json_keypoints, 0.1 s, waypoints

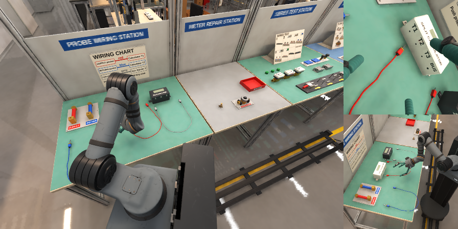R 356 -447 111, 56 -54 -62, 50 -37 78, 128. Base. Camera -48 92 860, 10 -64 -76, -99 -15 0
{"arm": {"points": [288.4, -381.9, 186.0, 318.3, -419.8, 53.5, 393.0, -474.8, 168.8]}, "base": [0.0, 0.0, 0.000]}

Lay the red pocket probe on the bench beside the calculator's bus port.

{"arm": {"points": [288.7, -377.9, 184.5, 326.5, -414.2, 53.7, 391.8, -473.3, 172.6]}, "base": [0.5, 0.2, -0.001]}
